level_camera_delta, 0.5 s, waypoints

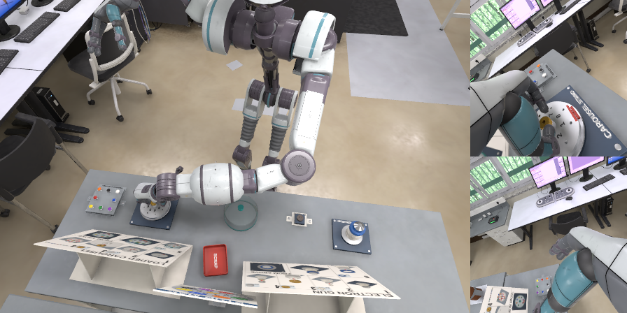R -408 510 798, -10 64 -76, -86 33 39, 119, tips 21 -14 152, 30 130 154, 6 130 155. L -362 1059 538, -5 100 1, 97 5 -25, 14, tips 24 -33 134, 26 -80 135, 9 -54 92. Camera 1104, -2 81 59, 100 2 0

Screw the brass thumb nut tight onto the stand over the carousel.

R499500501500500500500t500500500m500500500 L497499478500500500496t499495499i500500500m500500501
